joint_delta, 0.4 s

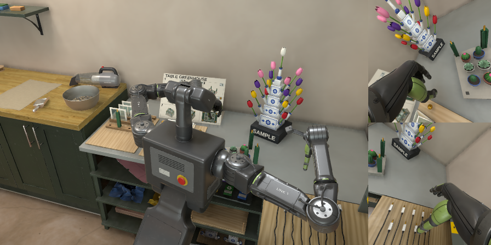R joints 91 105 -63 126 -88 79 -156, 333 -419 254, 0 0 -100, 100 0 0, 96, tips 15 -12 123, 21 106 124, 4 106 125, -13 107 122, -28 104 102. L joints 99 47 -87 108 78 -63 32, 513 120 208, 3 -2 -100, -84 54 -4, 19, tips 15 -23 124, 15 -70 125, 6 -44 74, -10 -40 66, -22 -39 60. Torso joints 367. Base. Camera -782 -531 1065, 71 47 -53, 54 -84 -1

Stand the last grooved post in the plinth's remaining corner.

L503631496511517496458499t500500500i500500501m500500499r500500499l500500500 B500500500
